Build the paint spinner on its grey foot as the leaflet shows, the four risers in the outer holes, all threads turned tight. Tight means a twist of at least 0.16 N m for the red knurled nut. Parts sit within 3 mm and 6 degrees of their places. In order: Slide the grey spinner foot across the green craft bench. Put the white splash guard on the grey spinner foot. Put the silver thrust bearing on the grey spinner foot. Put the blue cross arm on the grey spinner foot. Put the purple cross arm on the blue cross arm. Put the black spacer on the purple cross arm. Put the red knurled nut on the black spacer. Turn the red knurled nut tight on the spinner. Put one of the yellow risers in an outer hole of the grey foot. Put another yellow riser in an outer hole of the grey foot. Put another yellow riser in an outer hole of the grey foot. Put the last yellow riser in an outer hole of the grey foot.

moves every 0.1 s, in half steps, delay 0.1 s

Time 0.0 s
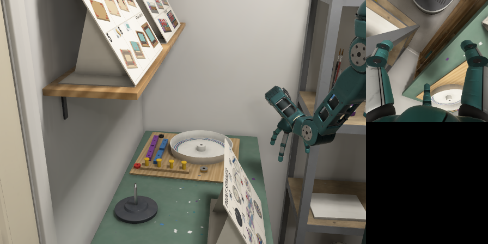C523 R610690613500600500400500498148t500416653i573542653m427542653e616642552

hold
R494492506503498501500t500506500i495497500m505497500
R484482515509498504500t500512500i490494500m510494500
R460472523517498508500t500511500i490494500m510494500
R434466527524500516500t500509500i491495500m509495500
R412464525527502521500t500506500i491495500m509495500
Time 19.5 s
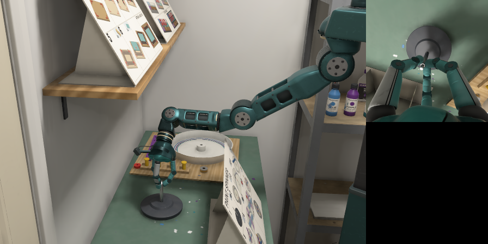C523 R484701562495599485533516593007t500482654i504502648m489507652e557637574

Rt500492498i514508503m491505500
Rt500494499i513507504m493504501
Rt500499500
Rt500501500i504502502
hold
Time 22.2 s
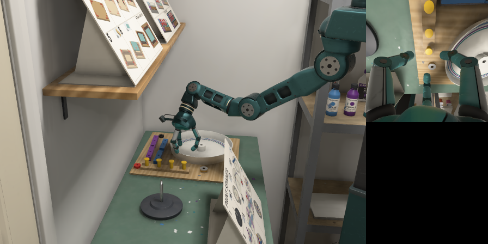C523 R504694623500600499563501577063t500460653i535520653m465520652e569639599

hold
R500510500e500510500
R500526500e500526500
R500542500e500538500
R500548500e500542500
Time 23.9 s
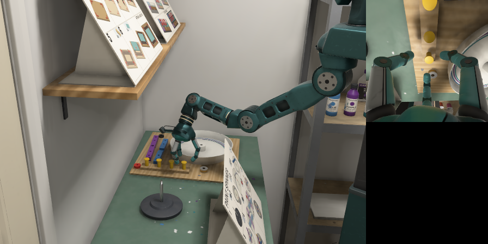C523 R504708623500600500563500578063t500460653i535520653m465520652e569651599

R506544506
R506550506501498498500
R503546503
R499534502
R500522500
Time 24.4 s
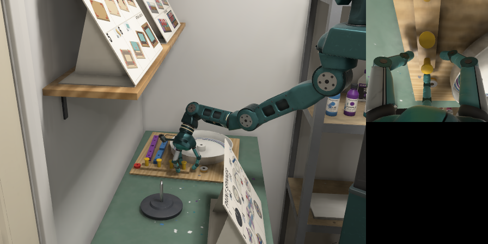C523 R505719624501600500562499578063t500460653i535520653m465520652e568649600

R500510500
R500504500
hold
hold
Rt500510500i492496500
Rt500507503i496498500
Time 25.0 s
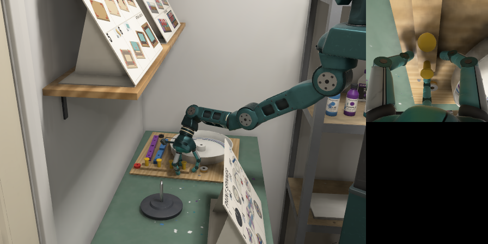C523 R505720624501600500562499578063t500460653i534520652m465520652e568649601

Rt500507503i495497502
Rt500507503i494497502
Rt500507502
Rt500508502i494497502
Rt500511500i494497501
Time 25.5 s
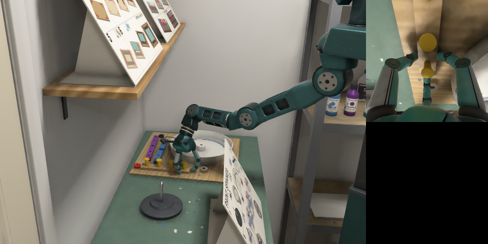C523 R505719624500600500562500578051t500470657i528516655m465520652e568649601

Ri494497501
Ri493496500
Ri492495499
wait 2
R506506500501500498500
R509504499
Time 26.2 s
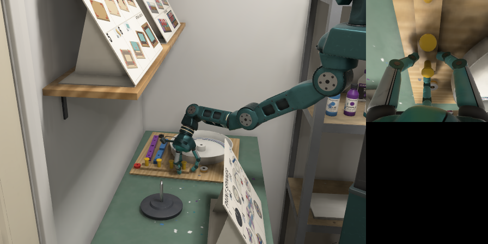C523 R505719624500600500562500578050t500472658i528516658m465520652e568649601

R514504494501498498500
R523504488501494498500
R530504484499492497500
R531504482499494497500
R529504482499494497500t500506499i487493497
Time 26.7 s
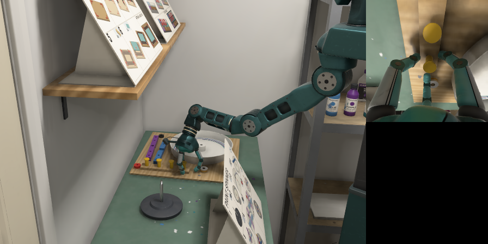C523 R508719623499600501559500580050t500475658i531518659m465520652e572655598

R527504479499492498500t500504500i485493497
R528504477497492497500i483492496
R529504475497492497500t500501501i481492496
R524504478t500506499i484491497
R517504480497496497500i486492498
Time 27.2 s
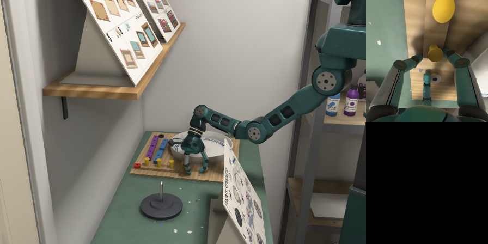C523 R514719621499600501555499583053t500479658i538522659m466520652e577661595

hold
hold
hold
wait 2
R504504493t500481497i490494491m501499500
R503502499t500475496i491495489m499500500
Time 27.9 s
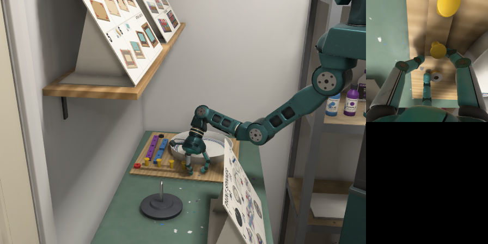C523 R515719620499600501555499584051t500485657i541524660m466520652e578662594

R501498503i491495488
R500492506i490494490
R500494506t500497499
R500498506i494497497
Ri501501504
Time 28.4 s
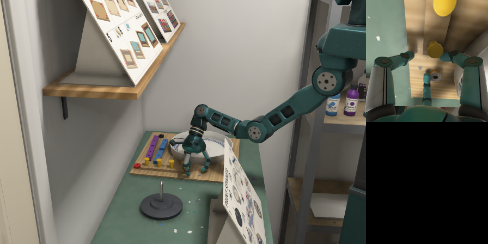C523 R515718621500600500554500584061t500460653i532518646m465520652e577660596

R501500504i504502507
hold
Ri502501503
hold
hold
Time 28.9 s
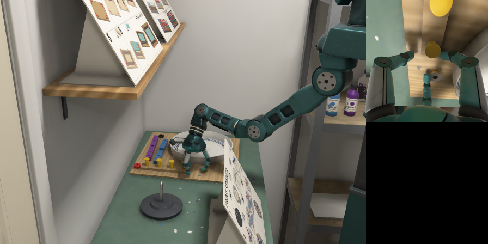C523 R515718622500600500554500584063t500460653i535520652m465520652e577660597

R499482502500502500500t500496500i504502500m497502500
R500460506500506500500
R504438526500522500500
R509428547500540500500
R512434564500556500500t500499500
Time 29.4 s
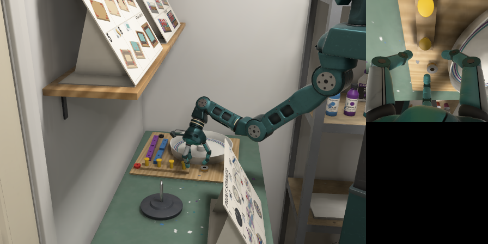C523 R516709626500600500563500578070t500456653i538522652m462522652e577659597

R512452575500566500500
R514468582500570500500
R514478582500570500500
R513488581502572501500
R513494579502572501500
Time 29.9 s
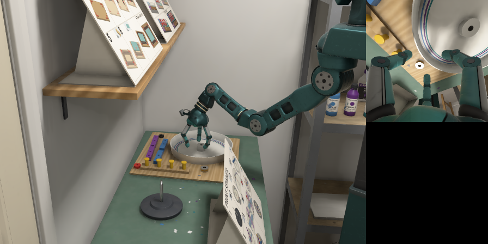C523 R519698646500600499596500527071t500456653i538522652m462522652e580657605

R515500580502570501500
R515506580502570501500
R514514582503570499500
R513522579503568499500
R511530566502558501500
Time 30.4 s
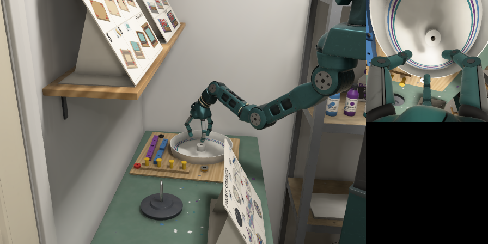C523 R523700667500600499593499463071t500456653i538522652m462522652e581653610

R508534549502544501500
R505526525502524501500
R501514509
hold
hold
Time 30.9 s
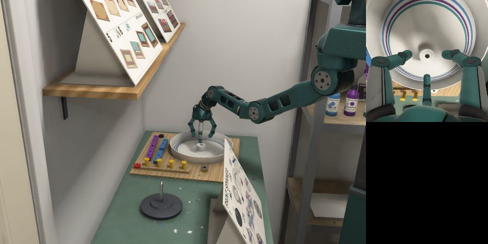C523 R525706676500600500580500440071t500456653i538522652m462522652e580648614

hold
hold
hold
R499516496t500505500i496498500m504498500
R502532494499502497500
R502544494t500505500m504498500
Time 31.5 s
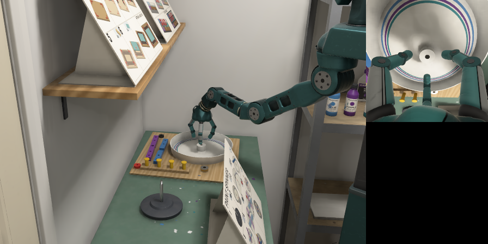C523 R525708676500600500580500440068t500458653i537521652m464521652e580649614

R500546500t500505500i496498500m504498500
R500542500t500505500i496498500m504498500
R500530500t500505500i496498500m504498500
R500514500t500505500i496498500m504498500
Rt500505500i496498500m504498500
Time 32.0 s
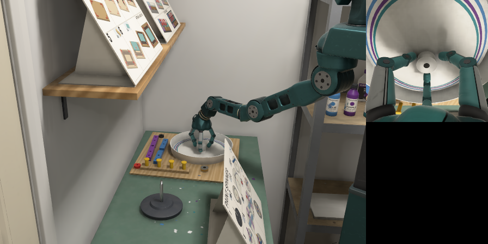C523 R525718675501600499579499439053t500466653i531518652m470518652e579647615

Rt500505500i496498500m504498500
Rt500505500i496498500m504498500
Rt500505500i496498500m504498500
Rt500501500i496498500m504498500
Ri496498500m504498500
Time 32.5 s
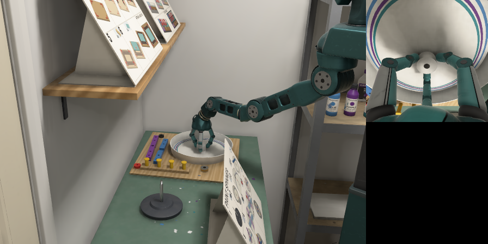C523 R525718675501600500579499439041t500472653i525515652m475514652e579647615

Ri496498500m504498500
Rt500502499i499500500m501499499
Rt500510496i491494496m510494495
Rt500518493i481489491m520488490
R500492500t500523490i474485485m526485485e501494498
R500476500e501480498
R499456502e503468499
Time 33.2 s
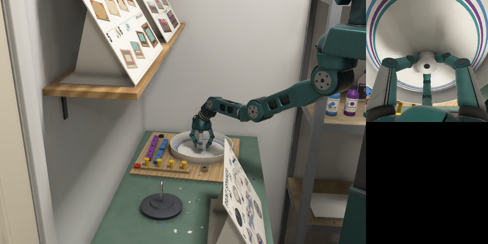C523 R525718675501600499579499439036t500473652i523513652m478513652e580647615

R500444500i476486486e503464497
R501446498e503464497
R500452500e501462498
R500460500e500462500
R500462500e500462500
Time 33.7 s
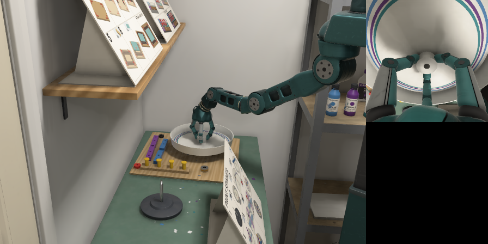C523 R525705675501600500579499439035t500473652i523513651m478513651e580636614

R500460500e501462498
R500458500e500462500
R500464500e500462500
R501478498e499462502
Re499478502
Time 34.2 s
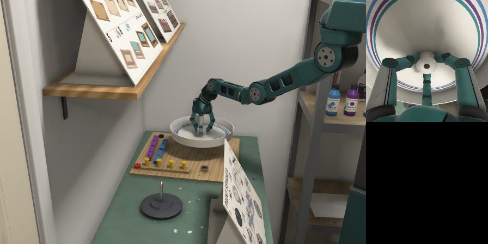C523 R525697675501600500579499439035t500473652i523513651m478513651e580628614

hold
hold
hold
R500492500
R499478496502498501500
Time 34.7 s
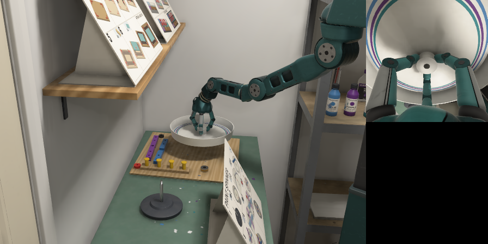C523 R525696675501600499579499439035t500473652i523513651m478513651e580625615

R495462488502496501500
R481448467500488500500
R466438448500480500500
R452442431500474500500
R445450420498470499500
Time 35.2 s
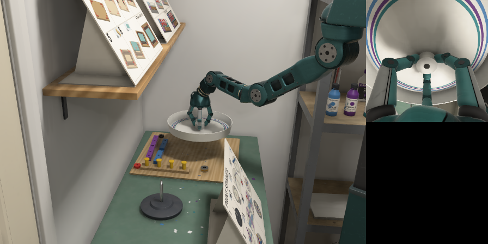C523 R521686669501600500584500446035t500473652i523513651m478513651e580630610

R441462413498466499500i476485486m524485486
R441468413500464500500
R442474411500464500500
R445476408498466499500i476485486m524485486
R450480405498464499500i476485486m524485486
